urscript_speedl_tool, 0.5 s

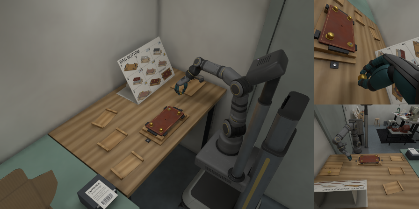R 156 922 1194, 1 100 1, -98 1 -19, 9, tips 12 29 105, 20 51 106, 5 51 105. Base. Camera 1006, 1 65 76, 100 -1 0

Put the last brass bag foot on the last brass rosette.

speedl(in_tool([0.089, 0.107, -0.005, -0.01, 0.00, -0.68]), a=5)
rq_move(255)
set_thumb([0.000, 0.000, 0.000])
set_index([0.000, 0.000, 0.000])
set_middle([0.000, 0.000, 0.000])
set_base([0.000, 0.000, 0.000])
